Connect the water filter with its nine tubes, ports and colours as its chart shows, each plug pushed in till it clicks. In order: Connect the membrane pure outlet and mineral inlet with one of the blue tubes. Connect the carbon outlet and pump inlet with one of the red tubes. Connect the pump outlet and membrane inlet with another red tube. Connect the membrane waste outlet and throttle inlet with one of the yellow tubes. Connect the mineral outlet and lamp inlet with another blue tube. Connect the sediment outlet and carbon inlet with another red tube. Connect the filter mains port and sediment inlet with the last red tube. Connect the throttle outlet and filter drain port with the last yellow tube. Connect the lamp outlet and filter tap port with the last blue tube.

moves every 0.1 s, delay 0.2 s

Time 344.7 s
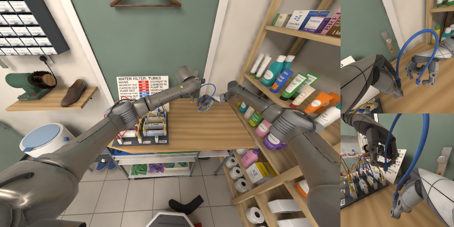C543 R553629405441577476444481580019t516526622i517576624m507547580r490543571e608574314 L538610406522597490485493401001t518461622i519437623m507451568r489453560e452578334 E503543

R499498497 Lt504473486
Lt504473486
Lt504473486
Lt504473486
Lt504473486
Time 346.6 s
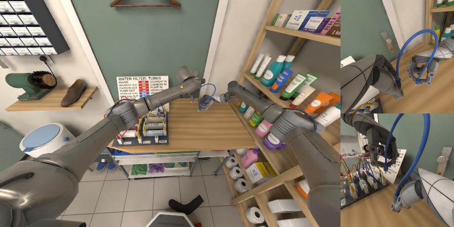C543 R554628405441577476444481580000t518538622i519563623m507547579r490543570e608574314 L538610406522597490485493401001t518461622i519437623m507451568r489453560e452578334 E503543

Rt503526487m500500497r500500497 Lt504473486
Rt503526487m500500497r500500497 Lt504473486
Rt503526487m500500497r500500497 Lt504473486
Rt503526487m500500497r500501497 Lt504473486
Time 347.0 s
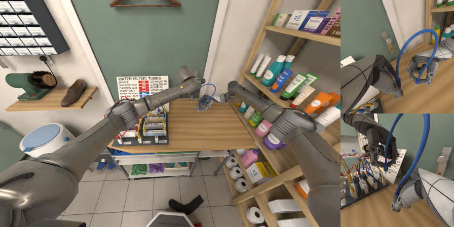C543 R554628405441577476444481580000t518539622i519563623m507547575r490543566e608574314 L538610406522597490485493401001t518461622i519437623m507451568r489453560e452578334 E503543

Rt503526487m500500497r500501497 Lt504473486
R496496497t503527487m500500497 L496496496500499500500t504473486
R489487496500499498500t503527487m500501497r499501498 L488489490501495499500t504473486
R480476494500499496500t503526487 L477479482502491498500t504473486
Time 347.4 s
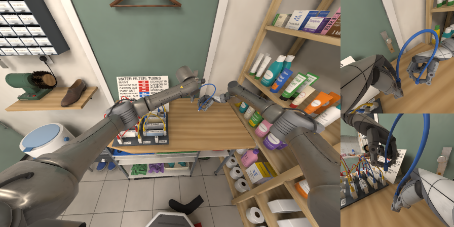C543 R553628405441577476444481580000t518539622i519563623m507547571r490544562e608574314 L538610406522597490485493401001t518461622i519437623m507451568r489453560e452578334 E503543

R469463491500498495500t503526487m500501498r499502499 L464470472503487497500t504473486e464508498
R460456489500498494500t503526487 L455466465503484496500t504473486e459509496
R455455488500497493500t503526487 L450470461503482495500t504473486e460513492
R452459488500497492500t503526487 L449476459502482495500t504473486e463516489
